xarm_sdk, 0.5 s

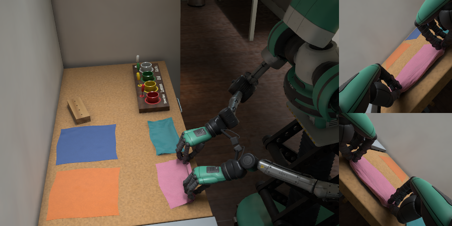R 531 58 824, 41 0 -91, 88 25 40, 0, tips 15 35 123, 25 47 125, 4 53 125, -13 47 121, -27 49 109. L 532 225 824, 41 1 -91, -88 24 -40, 0, tips 14 -42 123, 23 -52 126, 4 -57 124, -12 -49 122, -28 -62 109. Base. Camera 732 1127 1763, -11 -82 -56, -99 15 -1
right.set_servo_cartesian([531.4, 58.0, 823.5, 156.2, 5.7, 103.2])
right.set_gripper_position(2)
right.move_thumb(14.5, 35.2, 123.1)
right.move_index(24.7, 47.3, 124.7)
right.move_middle(4.3, 53.5, 125.4)
right.move_ring(-12.5, 46.8, 121.5)
right.move_little(-27.2, 48.6, 109.4)
left.set_servo_cartesian([532.3, 224.9, 823.7, -156.3, 6.1, -102.5])
left.set_gripper_position(0)
left.move_thumb(13.7, -42.0, 122.6)
left.move_index(22.6, -51.7, 126.1)
left.move_middle(4.3, -57.1, 123.6)
left.move_ring(-12.0, -48.8, 121.9)
left.move_little(-27.6, -62.1, 109.2)
base.move(0.0, 0.0, 0.0)

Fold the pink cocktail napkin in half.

right.set_servo_cartesian([529.7, 58.1, 822.9, 155.8, 5.9, 103.1])
right.set_gripper_position(0)
right.move_thumb(16.9, 51.8, 117.3)
right.move_index(19.6, 36.7, 120.0)
right.move_middle(4.5, 48.1, 122.9)
right.move_little(-27.2, 49.0, 109.4)
left.set_servo_cartesian([530.3, 224.8, 823.0, -155.8, 6.2, -102.4])
left.move_thumb(16.7, -55.5, 117.2)
left.move_index(19.8, -38.3, 120.7)
left.move_middle(4.4, -55.8, 122.9)
left.move_ring(-12.0, -49.4, 121.9)
left.move_little(-27.7, -60.6, 109.2)
base.move(-0.1, 0.0, 0.0)
